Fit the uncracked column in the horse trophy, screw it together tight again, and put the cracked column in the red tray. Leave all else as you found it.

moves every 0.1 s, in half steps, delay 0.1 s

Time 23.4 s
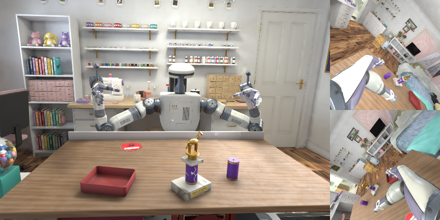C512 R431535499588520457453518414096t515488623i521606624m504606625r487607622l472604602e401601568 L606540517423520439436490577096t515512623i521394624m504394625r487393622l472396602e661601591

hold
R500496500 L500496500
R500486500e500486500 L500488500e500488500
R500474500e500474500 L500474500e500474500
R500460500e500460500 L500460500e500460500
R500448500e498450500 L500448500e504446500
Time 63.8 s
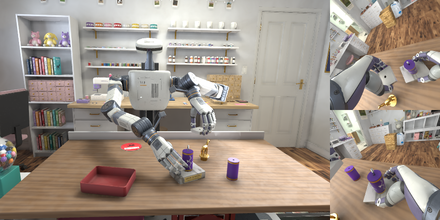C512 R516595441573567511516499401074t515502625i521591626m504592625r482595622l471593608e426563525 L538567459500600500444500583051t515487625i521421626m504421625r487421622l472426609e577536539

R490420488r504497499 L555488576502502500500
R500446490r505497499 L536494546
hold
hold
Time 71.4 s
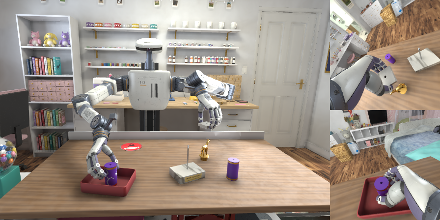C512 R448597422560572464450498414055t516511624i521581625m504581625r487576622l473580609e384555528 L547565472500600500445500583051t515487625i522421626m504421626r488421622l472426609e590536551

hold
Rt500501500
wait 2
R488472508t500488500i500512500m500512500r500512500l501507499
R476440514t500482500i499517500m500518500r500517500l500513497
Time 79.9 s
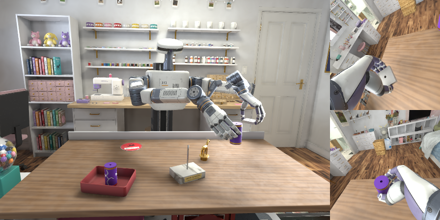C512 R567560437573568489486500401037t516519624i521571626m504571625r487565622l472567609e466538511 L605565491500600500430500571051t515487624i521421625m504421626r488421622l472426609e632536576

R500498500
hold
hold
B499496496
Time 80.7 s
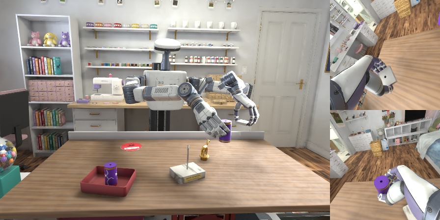C512 R550559433572568485481499402037t516519624i521571626m504571625r487565622l472567609e456537512 L590565485499600500434499575051t515487624i521421625m504421626r488421622l472426609e624536571

B494448451
B496456459
B498471473
B500488488
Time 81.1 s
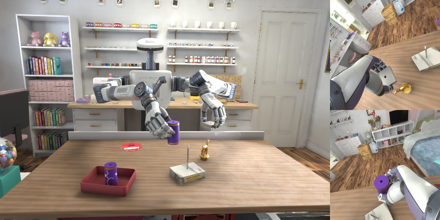C512 R502559426570567476468500405037t516519624i521571626m504571625r487565622l472567609e420537517 L548565472501600501444500583051t515487624i521421625m504421626r488421622l472426609e595536553

Rt500516497i500491498
hold
hold
hold
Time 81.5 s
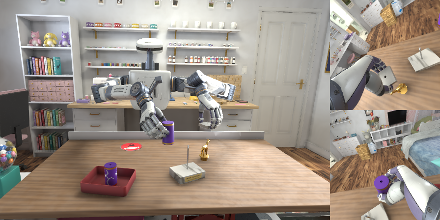C512 R501559426569568476467500405037t515519624i521571626m504571625r487565622l472567609e415537518 L548565472500600500445499583051t515487624i521421625m504421626r488421622l472426609e590536551

hold
hold
hold
hold
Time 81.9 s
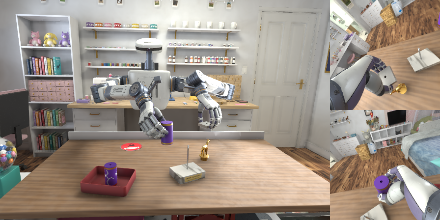C512 R500558426570568475467500406037t515519624i522571626m504571625r487565622l472567609e415537518 L547565472500600500445500584051t515487624i521421625m504421626r488421622l472426609e590536550

hold
R500500502500498500500
R514500508500490500500
R530500518500480500500
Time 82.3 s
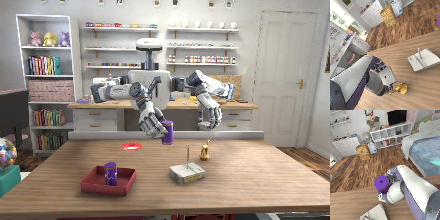C512 R500558426570568476468500405037t515519624i522571626m504571625r487565622l472567609e415537518 L547565472500600500445500584051t515487624i521421625m504421626r488421622l472426609e590536551

R546498526500470500500
R552500532500466500500
R556498534500462500500
R556500534500462500500
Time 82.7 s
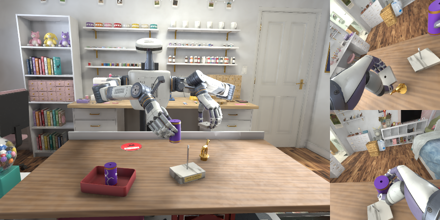C512 R509559432573568490486500401037t515519624i522571626m504571625r487565622l472567609e417537518 L547565472500600500445500583051t515487624i521421625m504421626r488421622l472426609e590536551

R558502532500462500500
R554510532500464500500
R542522524500472500500
R524534514500484500500
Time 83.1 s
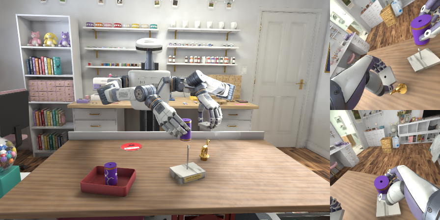C512 R519559439573568508511500401037t515519624i522571626m504571625r487565622l472567609e423539519 L547565472500600500445500583051t515487624i521421625m504421626r488421622l472426609e590536551

R510530506500492500500
hold
hold
hold
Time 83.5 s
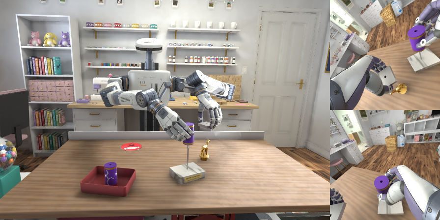C512 R522564440573568512516500401037t515519624i522571626m504571625r487565622l472567609e427542519 L547565472500600500445500584051t515487624i521421625m504421626r488421622l472426609e590536551

R500504500498500504500
R502510498498500508500
R502514498
R502512500
R500512500
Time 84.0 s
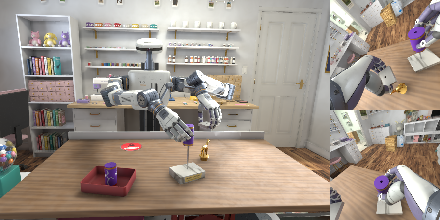C512 R522565440570570511516499401037t515519624i522571626m504571625r487565622l472567609e428541519 L547565472500600500445500583051t515487624i521421625m504421626r488421622l472426609e590536551

R500510500
R500508500
hold
hold
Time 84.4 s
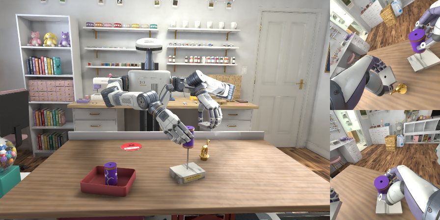C512 R522567440570570511516500401037t515519624i522571626m504571625r487565622l472567609e428542520 L547565472500600500445500583051t515487624i521421625m504421626r488421622l472426609e590536551

hold
R500522500t502516497m500493498
R500546500
R500566502e500518502
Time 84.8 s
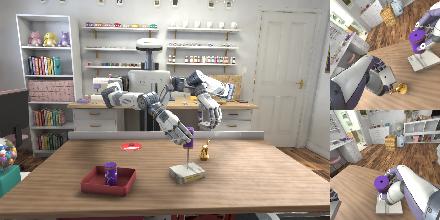C512 R522570440570570511516499401037t516519624i522571626m504571625r487565622l472567609e428543520 L547565472500600500445500583051t515487624i521421625m504421626r488421622l472426609e590536551

R500566500e500508502 Lt500479496m500507498
R498566500t500514497i499492498m500494498e502506502
R500564500t500516497i499491498e508514506
R500560500t500514497i499492498e512522506
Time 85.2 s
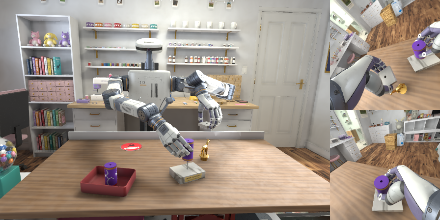C512 R522582440570570511516499401037t516519624i521571625m504571625r487565622l472567609e428545520 L547565472500600500445500583051t515487624i521421625m504421625r488421622l472426609e590536551

R500554500t500514498e512526508
R498538500t501516497i500491498e510522506
R500524500
R500510500t500514498i500492499
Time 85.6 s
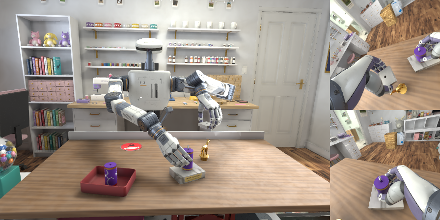C512 R522592440570570511516500401037t516519624i521571625m504571625r487565622l472567609e431550521 L547565471500600500445500583051t515487624i521421625m504421625r488421622l472426609e590536551

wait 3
Rt500511498i500494499m500496499
Rt500504500i500498500m500499500
Rt500499500i500501500m500501500r500501500l500501500
R500500500t500497500i500503500m500503500r500504500l500504500
Rt500495500i500505500m500505500r500506500l500506500
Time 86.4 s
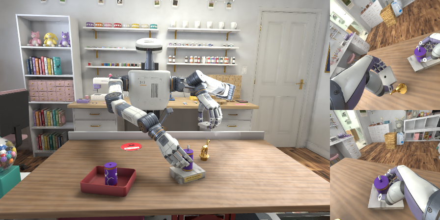C512 R522592440570570511516499401040t516517625i522572626m504572625r487565622l472567609e431550522 L547565472500600500445500584051t515487624i521421625m504421625r488421622l472426609e590536551

Rt499493500i500510500m500509500r500514500l501512500
Rt499497500i499507500m500507500
Rm500504500r500510500l501508500
Rl500505500
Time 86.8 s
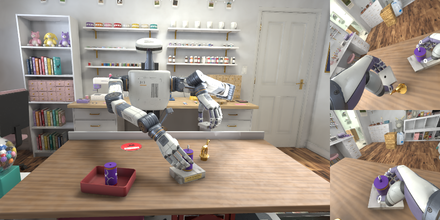C512 R522592440570570511516500401054t515512625i521581626m504580625r487578622l473579609e431550522 L547565472500600500445500583051t515487624i521421625m504421625r488421622l472426609e590536551

Rt500501500i500499500
hold
Rt500501500
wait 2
R476490498t500489500i500511500m500511500r500511500l500510498 L484502480500502500500
R452484496 L466504456500504500500
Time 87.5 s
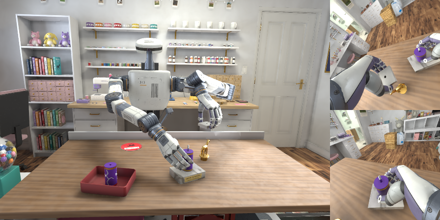C512 R522592440570570511516500401053t515513625i521580626m504581625r487581622l473583609e431550522 L547565472500600500445500583051t515487624i521421625m504421625r488421622l472426609e590536551

R438494498500502494500 L444508432500506500500
R448510508502502490500l500503500 L433510420500506498500
R470516510502500490500 L431510414498506500500
L433510412498506500500
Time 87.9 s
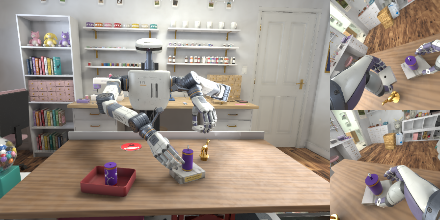C512 R512592440573567511515499401074t515502625i521591626m504591625r487592622l472594607e420551521 L536567459500600501448499586051t515487624i521421625m504421625r488421622l472426609e581537542

R500500502 L435512414498506500500
L437516420498506500500e410490453
L452526442498506500500
L472534466
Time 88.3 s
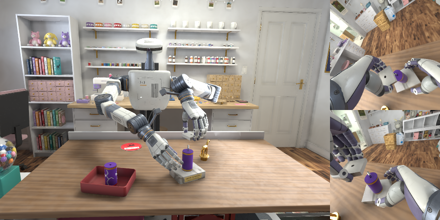C512 R512592440574566511516499401074t515502625i521591626m504591625r487592622l472593608e417553521 L524569443500600501452499588051t515487624i521421625m504421625r488421622l472426609e563536532

L492528486
L500514496
hold
hold
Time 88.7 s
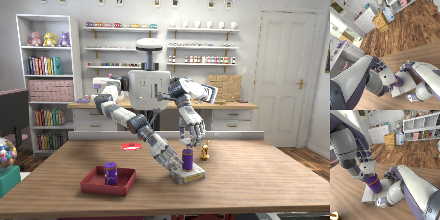C512 R512592440574566511516499401074t515502625i521591626m504591625r487592622l472593608e417553521 L522574440500600500453500588051t515487624i521421625m504421625r488421622l472426609e558537530

hold
hold
L500506500
L500512500500500498500
L500514500
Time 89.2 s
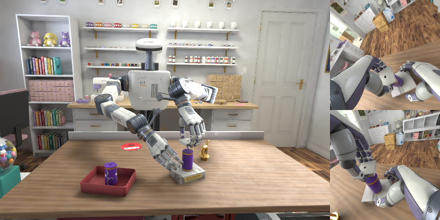C512 R512592440574566511516499401074t515502625i521591626m504591625r487592622l472593608e417553521 L522574440500600500453500588051t515487624i521421625m504421625r488421622l472426609e559537530

L500510500
L500508500
R500500500 L500508500
L500506500
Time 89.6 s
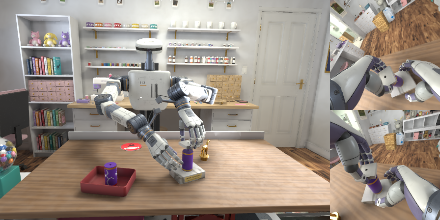C512 R512592440574566511516499401074t515502625i521591626m504591625r487592622l472593608e417553521 L522576440501600500453501588051t515487624i521421625m504421625r488421622l472426609e558539530

hold
hold
hold
L500512502
L500524502
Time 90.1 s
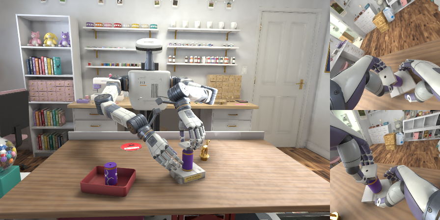C512 R512592440574566511516499401074t515502625i521591626m504591625r487592622l472593608e417553521 L522577440501600500453501588051t515487624i521421625m504421625r488421622l472426609e558539530

L500528500
L500522500
L500522500
hold
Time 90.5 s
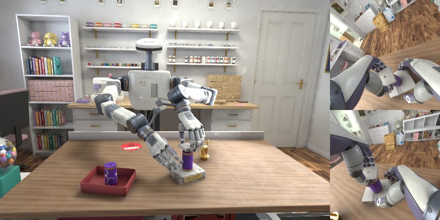C512 R511592441574566511516499401074t515502625i521591626m504591625r487592622l472593608e417553521 L522579440501600499453501588051t515487624i521421625m504421625r488421622l472426609e558541530

hold
L500522500502500500500t502479498m500506500r500503500
L500524500500500500500
hold
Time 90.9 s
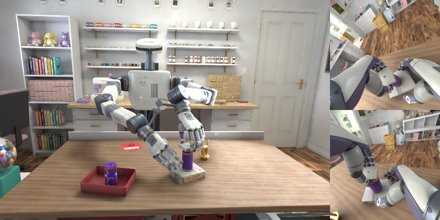C512 R511592441574566511516499401074t515502625i521591626m504591625r487592622l472593608e417553521 L522580440501600499453502588051t515487624i521422625m504421625r488421622l472426609e559541530

hold
Lt501484497i499515498m500508499r500505499l500503500
Lt500488498i499513498l500504500
hold
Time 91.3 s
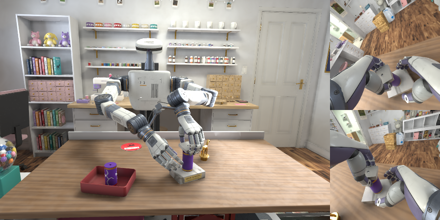C512 R512592440574566511516499401074t515502625i521591626m504591625r487592622l472593608e417553521 L522583440501600499453502588040t516479624i521424625m504425625r488423622l472426609e559542530

Lt500489498i500512498
Lt500490498i500510498m501503499
L498496502t500490499i500509499
Lt500491499m500502500
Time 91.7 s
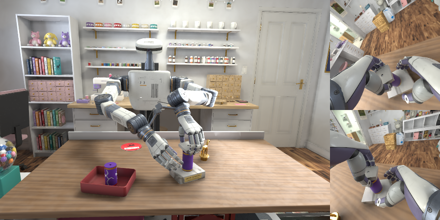C512 R512592440574566511516499401074t515502625i521591626m504591625r487592622l472593608e417553521 L522583440501600499453502588040t515481624i521425625m504427625r488424621l472429609e559542530

hold
Lt500491499
Lt499492499i500508499
Lt499494499i500507499m500501499r500502500
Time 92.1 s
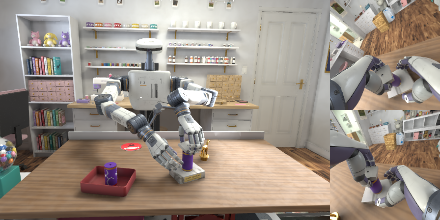C512 R512592440574566511516499401074t515502625i521591626m504591625r487592622l472593608e417553521 L522583440501600499453502588040t515481624i521425625m504427626r488424621l472429609e559542530

Lt500495499i500506499
L500502500496500500500t500495500
L498510502488500498500t500494500i500507499
L498516504480500496500t501491499i500508499
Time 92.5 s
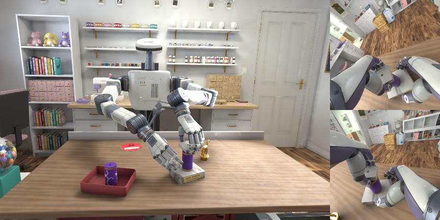C512 R511592440574566511516499401074t515502625i521591626m504591625r487592622l472593608e417553521 L522583440501600497453503588041t515482624i521425625m504427625r488425621l472429609e559542530

L498522504476500496500
L500520502480500498500m501503500l500501500
L500516500488500498500t501494499i499506499
Lt501496500i499504500m500503500
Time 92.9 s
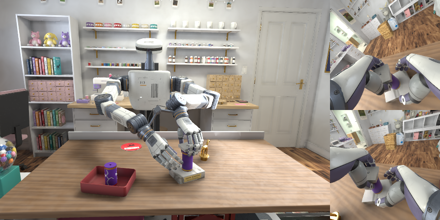C512 R511592441574566511516499401074t515502625i521591626m504591625r487592622l472593608e417553521 L521585440503599483453516587038t515480624i522428625m504427625r488426621l472430609e563546533

Lt501497500i499503500m500502500
Lt501498500i500502500m500501500
L502508500t501498500i500501500
Lt501499500r500499500
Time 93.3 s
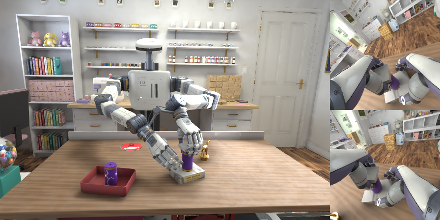C512 R511592440574566511516499401074t515502625i521591626m504591625r487592622l472593608e417553521 L521585440503598483453517587039t515481624i521427625m504427625r488426621l472430609e563546533

Lt500499500
hold
Lt500499500i500501500
hold
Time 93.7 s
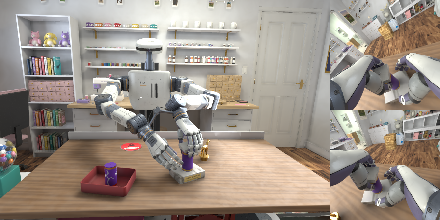C512 R511592440574566511516499401074t515502625i521591626m504591625r487592622l472593608e417553521 L521586440503598483453517587040t515482624i521427625m504427625r488425621l472430609e563546533

L500500500t500499500m500501500
L498494500t500499500i500501500m500501500
L496492500t500502500i500498500m500498500r500498500l500498500e498492498
Lt500504500i500495500m500496500r500496500l500495500e500488498
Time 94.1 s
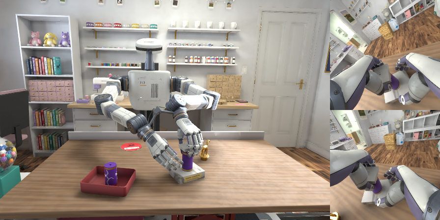C512 R512592440574566511516499401074t515502625i521591626m504591625r487592622l472593608e417553521 L521586440504598483453517587041t515482624i521427626m504427626r488425621l472430609e563546533

L498492500t500509500i500489500m500489500r500492500l500486500
L502488502t500512500i500486500m500488500r500490501l500483500
L504484502t500508500i500491500r500490500
L504484502t500503500r500495500
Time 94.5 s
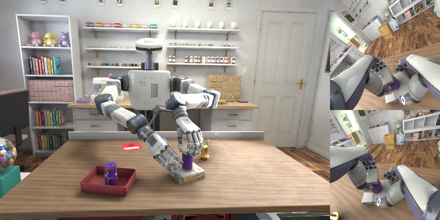C512 R512592440574566511516499401074t515502625i521591626m504591625r487592622l472593608e418553521 L521584440504598483453517587062t515492624i521414626m504416626r488416622l472414610e563545533

L502486500i500501500r500499500
Lt500499500
hold
hold
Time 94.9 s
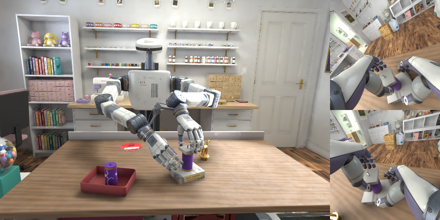C512 R512592440574566511516499401074t515502625i521591626m504591625r487592622l472593608e418553521 L522582440504598483453517587065t515493624i521414626m504414626r488413622l472411609e564544533

hold
hold
hold
L500502500
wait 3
L500472500
L504448504500498500500
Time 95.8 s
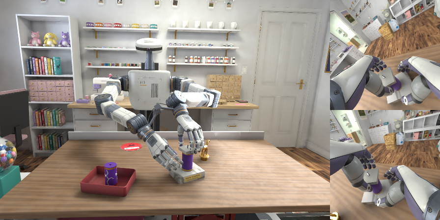C512 R512592440574566511516499401074t515502625i521591626m504591625r487592622l472593608e417553521 L522582440504598483453517587065t515493624i521414626m504414626r488413622l472411609e564544533

L520442526502492502500
L538466556506486502500
L553496576510482504500
L559516584512480504500e564502538
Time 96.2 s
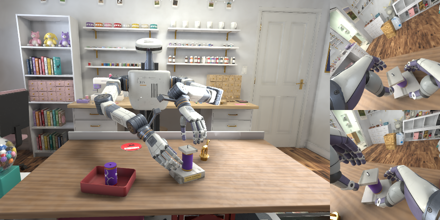C512 R511592440574566511516499401074t515502625i521591626m504591625r487592622l472593608e417553521 L526573446503599485448515584065t515493624i521414626m504413626r488413622l472411609e568541534

L563528588514478504500
L561528588512478504500
L563528590514476504500
L561528588512478504500
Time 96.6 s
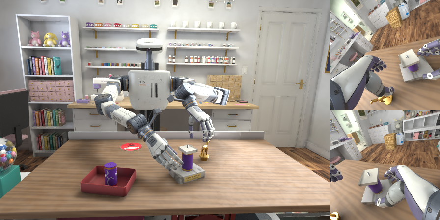C512 R511592440574566511516499401074t515502625i521591626m504591625r487592622l472593608e418553521 L537578463502600492436507577065t515493624i521414626m504413626r488413622l472411609e580542542

L555524578512480504500
L544522564510484502500
L526512538
L510506516504496500500
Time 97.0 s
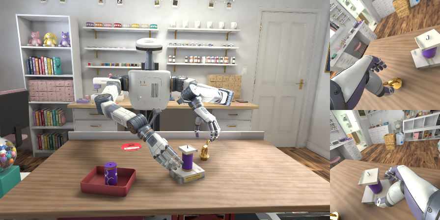C512 R512592440574566511516499401074t515502625i521591626m504591625r487592622l472593608e418553521 L547582477501600499427501569065t515493624i521414626m504413626r488413622l472411609e589544551

L502502502
hold
hold
L500526500t500495500i500504500m500505500r500505500l501505500
